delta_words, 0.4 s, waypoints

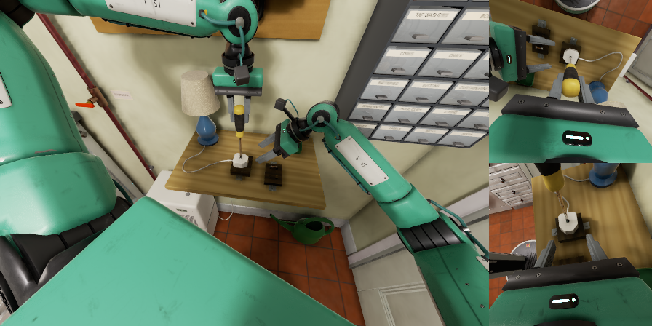R 56 378 388, -68 72 12, 18 0 98, 63. L -13 254 399, 0 100 1, -100 0 8, 28. Camera 1332, 0 75 67, 100 0 0

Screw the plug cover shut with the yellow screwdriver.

R right 0 L right 1 down 3 near 1 cw 51 close 28
